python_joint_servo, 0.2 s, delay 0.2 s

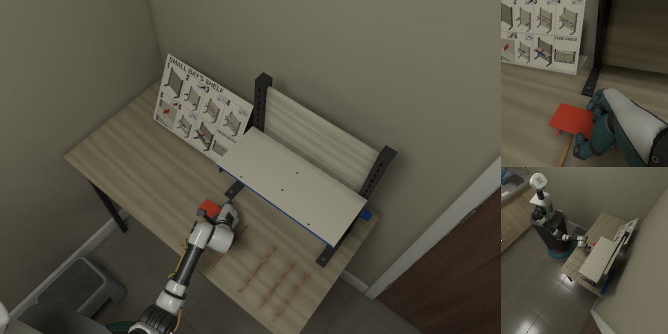R joints 38 4 76 24 -64 25, 675 -181 24, 14 56 -82, 97 -26 0, 31, tips 15 15 110, 16 78 109, 6 44 69, -10 41 61, -22 40 55. Torso joints 278. Base. Camera 137 -535 1410, 48 20 -86, 40 -91 2
arm.servo_j([0.670, 0.076, 1.327, 0.411, -1.117, 0.430])
arm.gripper.move(0.031)
arm.move_thumb(0.015, 0.015, 0.110)
arm.move_index(0.016, 0.078, 0.109)
arm.move_middle(0.006, 0.044, 0.069)
arm.move_ring(-0.010, 0.041, 0.061)
arm.move_little(-0.022, 0.040, 0.055)
torso.move(0.278)
base.move(0.000, 0.000, 0.000)

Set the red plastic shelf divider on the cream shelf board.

arm.servo_j([0.688, 0.078, 1.389, 0.400, -1.191, 0.463])
arm.gripper.move(0.016)
arm.move_thumb(0.016, 0.022, 0.109)
arm.move_index(0.017, 0.071, 0.107)
arm.move_middle(0.006, 0.044, 0.066)
arm.move_ring(-0.010, 0.042, 0.059)
arm.move_little(-0.021, 0.040, 0.054)
